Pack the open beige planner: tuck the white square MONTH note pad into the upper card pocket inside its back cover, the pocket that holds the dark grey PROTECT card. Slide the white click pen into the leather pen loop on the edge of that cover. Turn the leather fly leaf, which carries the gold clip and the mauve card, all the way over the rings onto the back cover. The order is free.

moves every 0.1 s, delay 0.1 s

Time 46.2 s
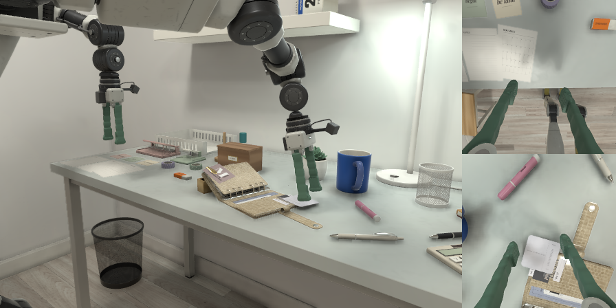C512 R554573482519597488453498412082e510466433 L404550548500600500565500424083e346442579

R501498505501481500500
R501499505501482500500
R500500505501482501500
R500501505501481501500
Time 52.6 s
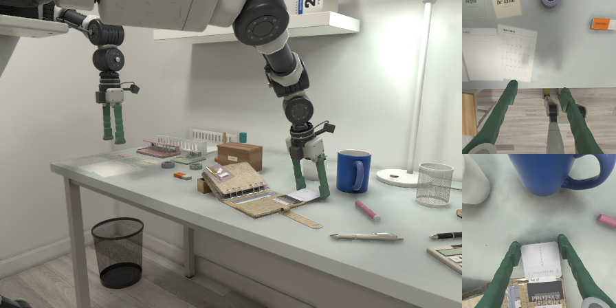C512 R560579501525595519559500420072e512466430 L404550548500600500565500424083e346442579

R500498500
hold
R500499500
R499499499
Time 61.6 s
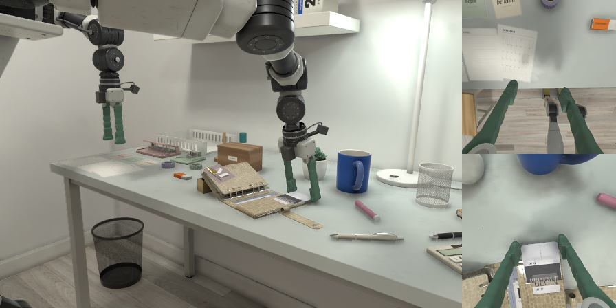C512 R552579496520597516559501420072e516471421 L404550548500600500565500424083e346443579

R497500497
R498500498500500500500
hold
hold
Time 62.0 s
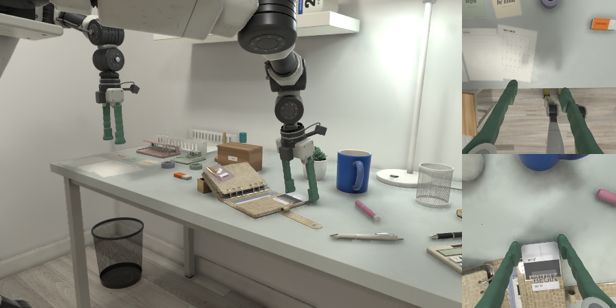C512 R551579495520597516559500420072e516471420 L404550548500600500565500424083e346443579

hold
R500500500500500500510
R500500500500500500507
hold
hold
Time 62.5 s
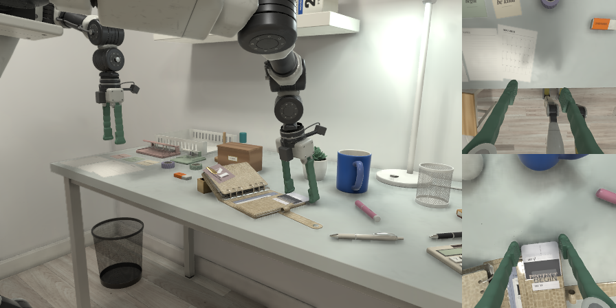C512 R551579495520597515559500420080e516471420 L404550548500600500565500424083e346443579

R503500502
R508500506499501501500
R511501508498502501500
R513501509498503501500
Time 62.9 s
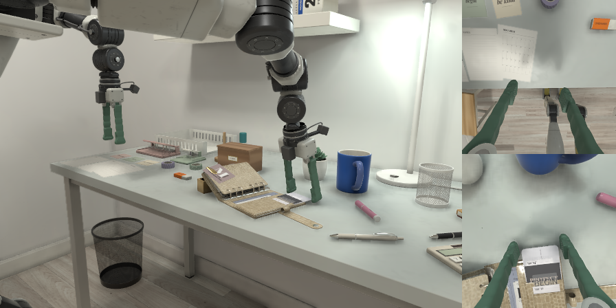C512 R553579497519597514559500419079e515471422 L404550548500600500565500424083e346443579

R510501507
hold
R501500500
R501500500500500500460
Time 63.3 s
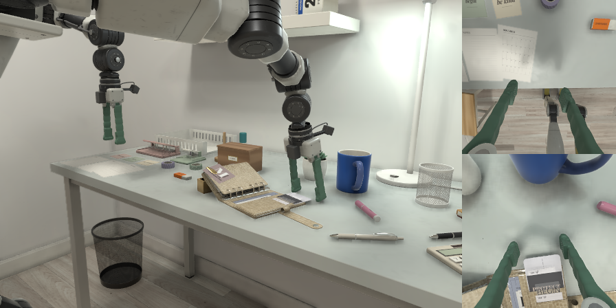C512 R556579499519597513557500418079e511473429 L404550548500600500565500424083e346443579

R500500500500500500460
R499500501500500500460
R500500500500500500460
R500500500500500500464
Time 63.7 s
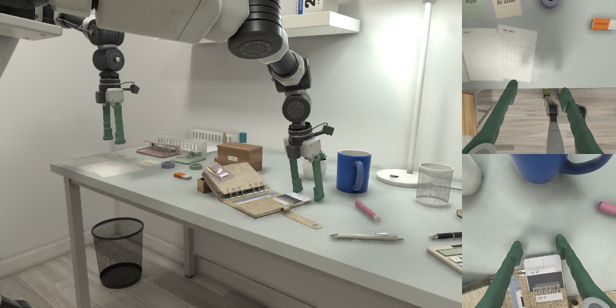C512 R556579499519597513557500418059e511473429 L404550548500600500565500424083e346443579

R500500500
hold
hold
hold
hold
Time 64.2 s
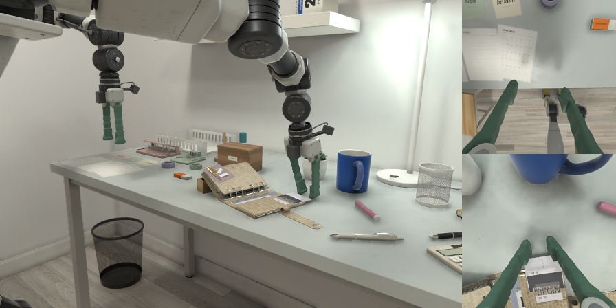C512 R556579499519597513557500418030e511473430 L404550548500600500565500424083e346443579

R497500497
R494499495
R494499495
R494500495
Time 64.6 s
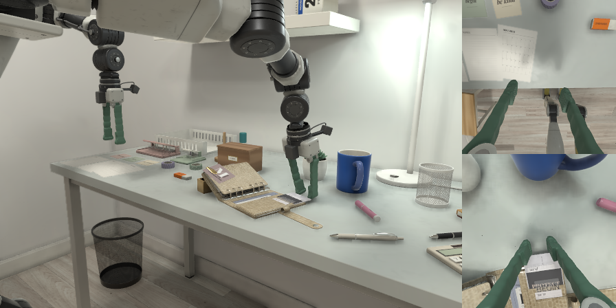C512 R555579498519597513557500418030e512472428 L404550548500600500565500424083e346443579

R493501496
R494501496
R495500496
R495500496
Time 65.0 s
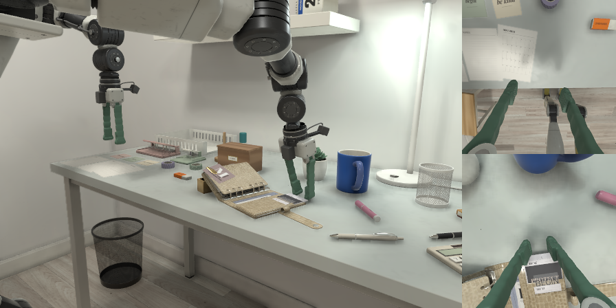C512 R552579496519597513557499418030e514472424 L404550548500600500565500424083e346443579

R495500497
R496501497
hold
hold
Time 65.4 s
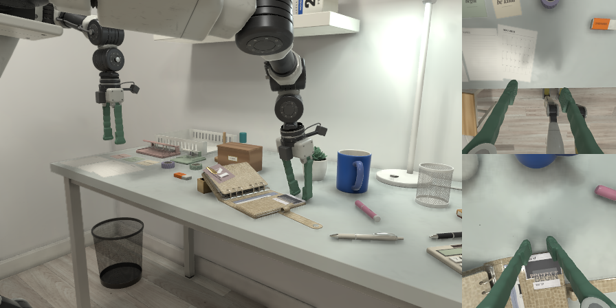C512 R550579495519597513557500418030e515472422 L404550548500600500565500424083e346443579

hold
R499500500
hold
R502499502
R505496502
R507486496
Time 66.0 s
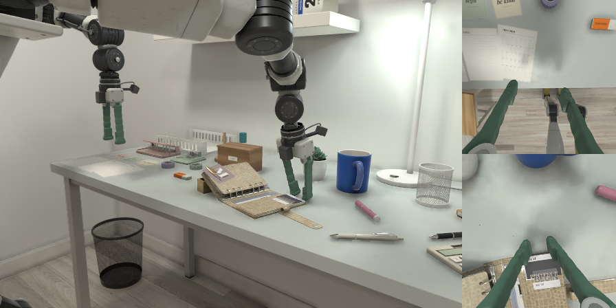C512 R551579495519597513557500418030e515472422 L404550548500600500565500424083e346443579

R509477488500501500500
R512477479500503501500
R514482472500505502500
R518491464499509503500
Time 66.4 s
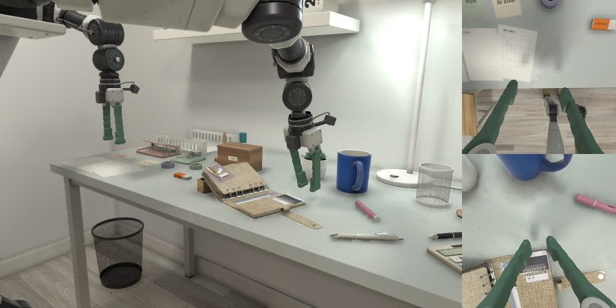C512 R555570488519597512554500416030e518467417 L404550548500600500565500424083e346443579

R521497460499513503500
R522500457499514503500
R522500457499514504500
R522500456499514504500
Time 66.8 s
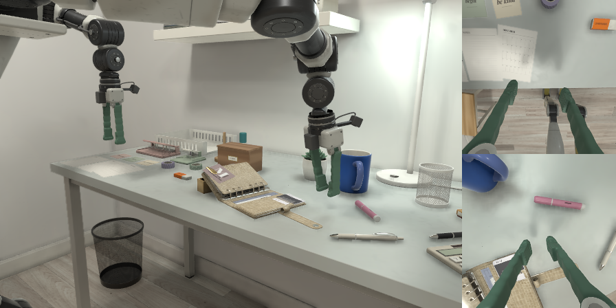C512 R564569471516598508538501408030e521466406 L404550548500600500565500424083e346443579

R522501457499514503500
R522501457498514503500
R522501457498514504500e501498490
R522500458499514503500
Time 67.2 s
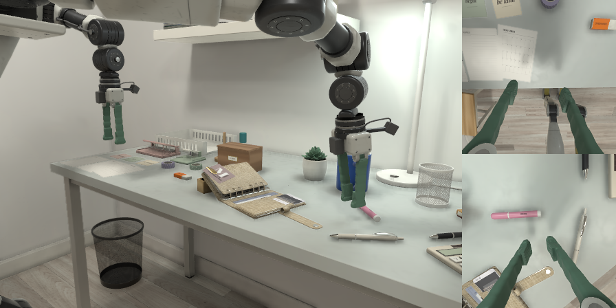C512 R574569452512599503517501402030e523466397 L404550548500600500565500424083e346443579

R522500458499514503500
R521501458499513503500
R520503461499512503500
R514510475499508502500
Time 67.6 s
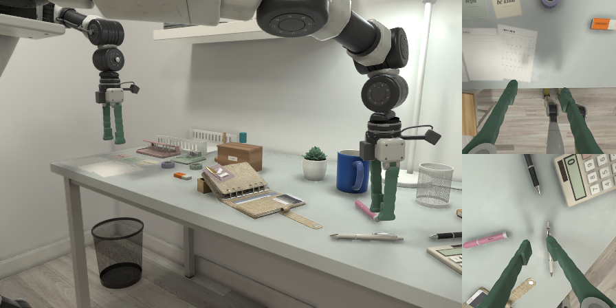C512 R583569434507600500497501400030e523466393 L404550548500600500565500424083e346443579

R506515489499504501500
R501511497
R501504500
hold
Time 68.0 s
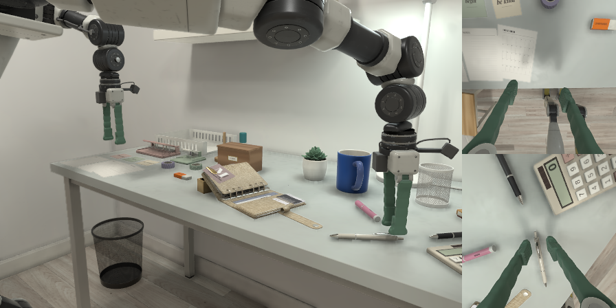C512 R586574429505600499491500400030e522470397 L404550548500600500565500424083e346443579

hold
R498506502500499500495
R497511503500499500493
R497513503
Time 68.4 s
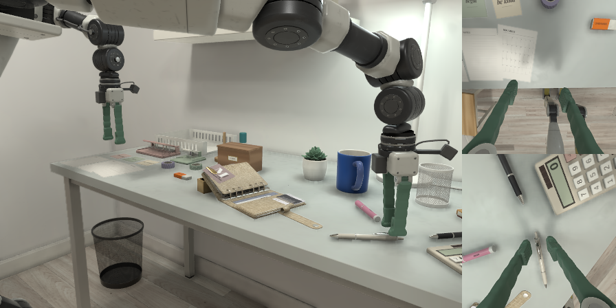C512 R585575429505600499492500400030e522471397 L404550548500600500565500424083e346442579

R498511502
R499509501
R500507500
R500504500
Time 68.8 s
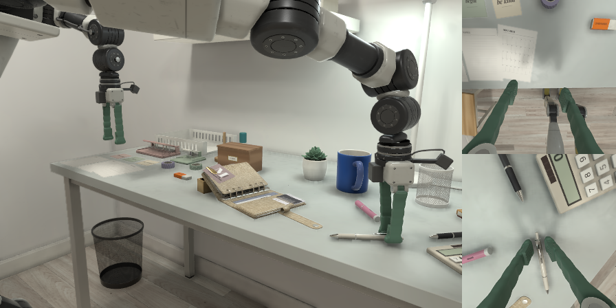C512 R585580430505600499492500400023e521474399 L404550548500600500565500424083e346443579

hold
hold
R500501500500500500485
hold
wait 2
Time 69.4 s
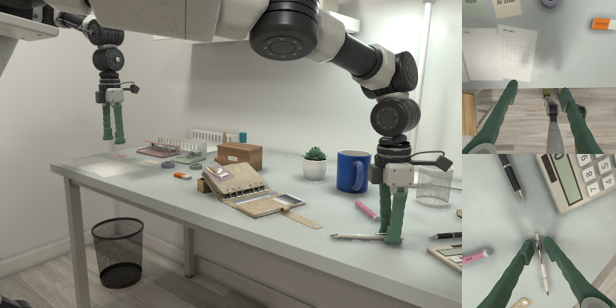C512 R585581430505600499492500400016e521475399 L404550548500600500565500424083e346443579

hold
hold
hold
hold
R500493500
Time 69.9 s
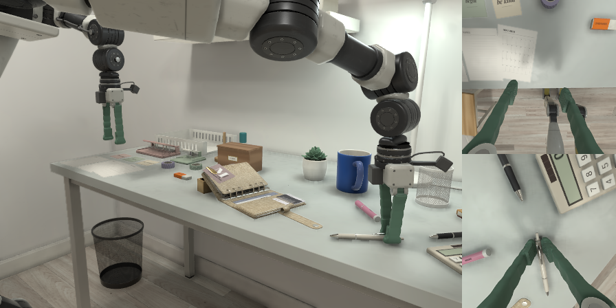C512 R585581430505600499492500400010e521475399 L404550548500600500565500424083e346443579

R498487501500501500500
R491488502500508500500
R483491503500515500500
R480492504500518500500
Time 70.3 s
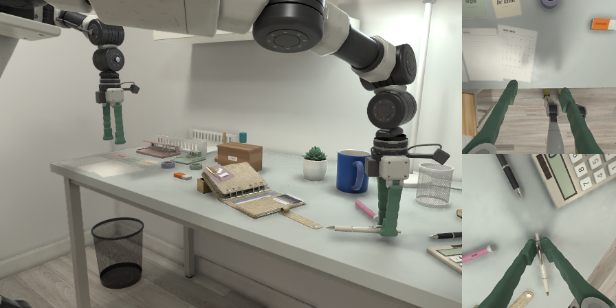C512 R582577431505600499484500401010e522472395 L404550548500600500565500424083e346443579

R479493504500518500500
R478495504500518500500
R479495505501519500500
R479495505500519501500e500497492
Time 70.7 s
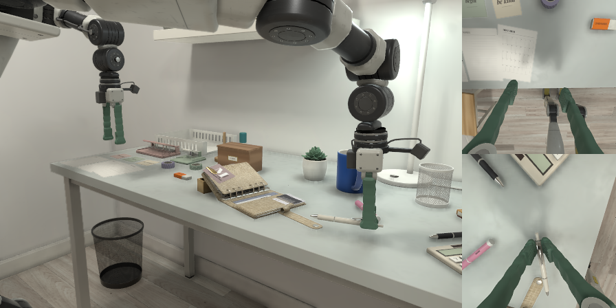C512 R573574432506600497458500409010e523471386 L404550548500600500565500424083e346443579

R479497504500519501500
R478498504500518501500
R478500504500518501500e500496495
R479500504500519501500e500493496
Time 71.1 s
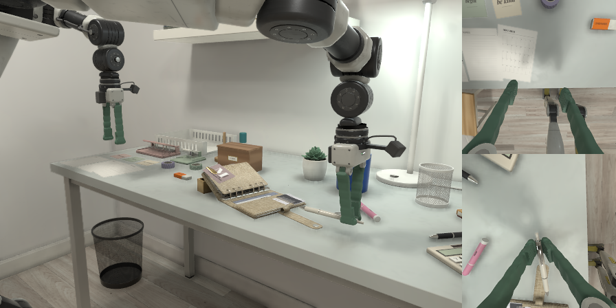C512 R564572434505600496434500425010e523470382 L404550548500600500565500424083e346443579

R479500505500519500500e501493499
R479500505500519500500e500496498
R479500505501519501500e500496497
R478501504501518501500e501495499
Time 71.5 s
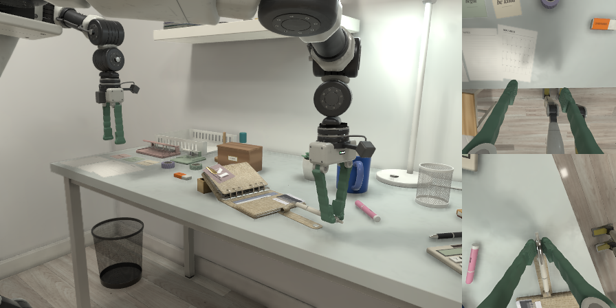C512 R554572436504600495415501447010e523468380 L404550548500600500565500424083e346442579

R478501504500518501500e501497501
R479500505500519500500e501496502
R479500505500519500500e500496500
R479499505500519501500e500499501
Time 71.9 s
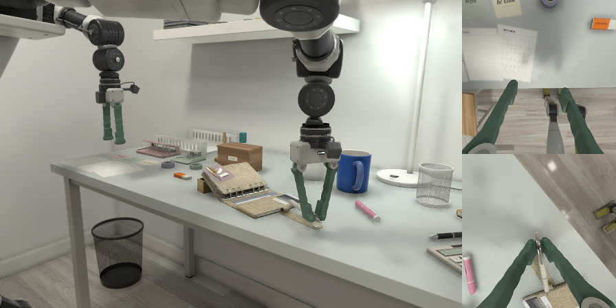C512 R545573438503600495404501472010e523466380 L404550548500600500565500424083e346443579

R479500504500519501500e500498501
R478501504500518501500e500495501
R478500505500518500500e500497502
R479500505500519500500e500502501
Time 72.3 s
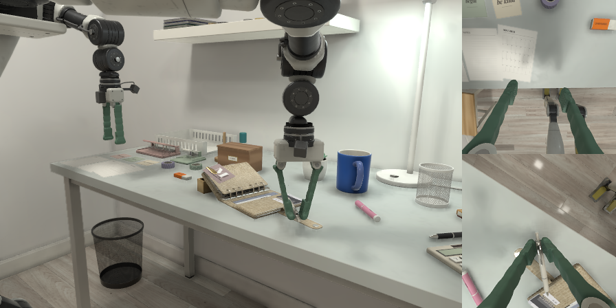C512 R536573440500600494400500500010e524464380 L404550548500600500565500424083e346442579

R479501505500519501500e500499501
R479501504500518501500e501495505
R479500505500518500500e500498502
R478500504500519500500e500501502
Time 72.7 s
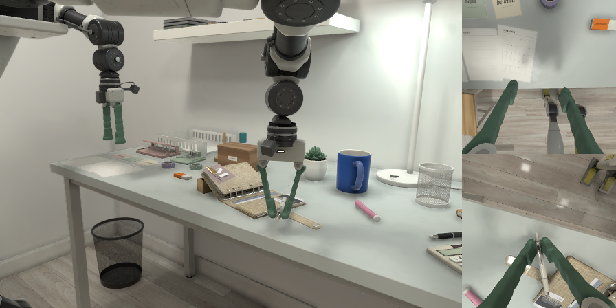C512 R526573442499600494404501528010e524464382 L404550548500600500565500424083e346443579

R479501505500519501500
R479503504500518501500
R479503504500518500500
R479504505500519500500
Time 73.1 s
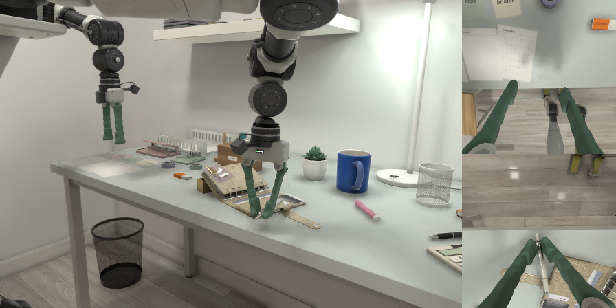C512 R517574444498600495416501554010e524465383 L404550548500600500565500424083e346443579

R478505505500519501500
R479505505501519500500
R480505504501518500500
R485506503500513501500
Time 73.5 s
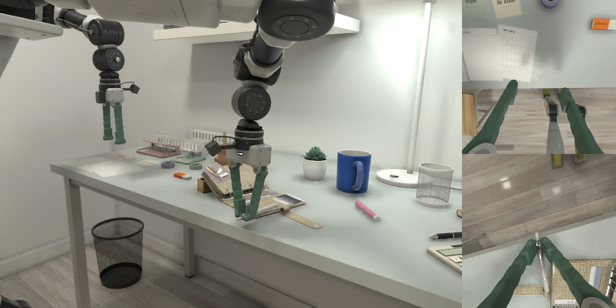C512 R508576446497600496434501575010e523468384 L404550548500600500565500424083e346443579

R491507503500508500500
R497508503500504500500
R500508502
hold
